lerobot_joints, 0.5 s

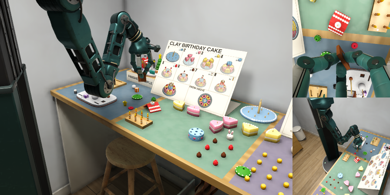R joints -42 16 136 -27 -112 -162, 376 200 172, 8 2 -100, -99 -9 -8, 8, tips 0 -12 151, 12 7 152, -10 6 150. Torso joints 644. Base. Camera 100 -760 498, 27 87 -41, 96 -29 0
{"j1.pos": -42.3, "j2.pos": 16.4, "j3.pos": 136.1, "j4.pos": -26.9, "j5.pos": -111.9, "j6.pos": -161.9, "grip.pos": 5, "thumb_x.pos": 0.0, "thumb_y.pos": -11.6, "thumb_z.pos": 151.2, "index_x.pos": 12.2, "index_y.pos": 7.1, "index_z.pos": 152.3, "middle_x.pos": -9.7, "middle_y.pos": 5.6, "middle_z.pos": 150.4, "t1.pos": 643.9, "forward.pos": 0.0, "left.pos": 0.0, "turn_left.pos": 0.0}

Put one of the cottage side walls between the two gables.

{"j1.pos": -64.1, "j2.pos": 18.7, "j3.pos": 132.0, "j4.pos": -20.8, "j5.pos": -111.3, "j6.pos": -164.3, "grip.pos": 0, "thumb_x.pos": 0.0, "thumb_y.pos": -8.9, "thumb_z.pos": 149.6, "index_x.pos": 5.9, "index_y.pos": 3.4, "index_z.pos": 148.1, "middle_x.pos": -6.1, "middle_y.pos": 3.8, "middle_z.pos": 148.5, "t1.pos": 643.9, "forward.pos": 0.0, "left.pos": 0.0, "turn_left.pos": 0.0}
